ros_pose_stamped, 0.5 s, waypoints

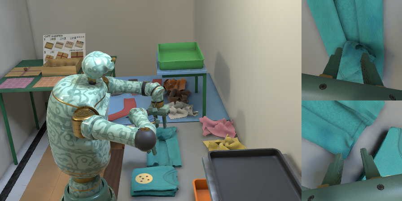R 383 -112 89, 26 1 -96, 68 -71 18, 33. L 437 119 112, 8 0 -100, -90 43 -8, 36. Base. Camera 416 -1635 1027, -1 92 -40, 100 0 -5
right_pose: {position: {x: 0.3826, y: -0.1119, z: 0.0888}, orientation: {x: 0.917, y: 0.376, z: 0.126, w: 0.045}}
right_gripper: {position: 0.0335}
left_pose: {position: {x: 0.4371, y: 0.1187, z: 0.1120}, orientation: {x: -0.532, y: 0.846, z: -0.023, w: 0.035}}
left_gripper: {position: 0.0357}
base: {forward: 0.0000, left: 0.0000, turn_left: 0.000}

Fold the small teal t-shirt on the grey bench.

right_pose: {position: {x: 0.3815, y: -0.1131, z: 0.0891}, orientation: {x: 0.917, y: 0.376, z: 0.127, w: 0.044}}
left_pose: {position: {x: 0.4354, y: 0.1169, z: 0.1121}, orientation: {x: -0.534, y: 0.845, z: -0.025, w: 0.036}}
base: {forward: -0.0437, left: -0.0443, turn_left: 0.000}
